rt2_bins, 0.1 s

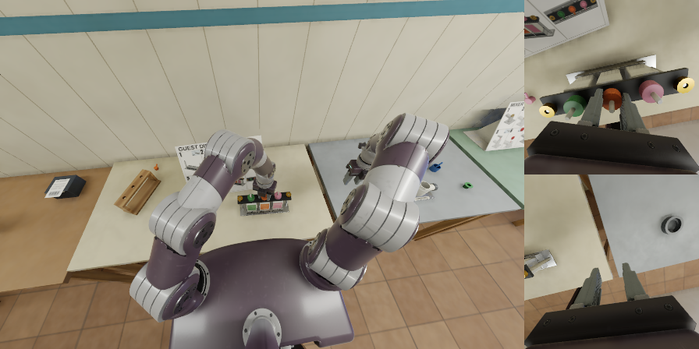R 368 -456 1068, 0 1 -100, -10 -99 -1, 38. L 392 -75 980, 0 0 -100, -43 -90 0, 32. Base. Camera 14 -13 1717, 56 -8 -82, -14 -99 0

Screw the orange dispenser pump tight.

0 128 128 128 128 128 128 151 128 128 128 128 128 127 128 128 128 128
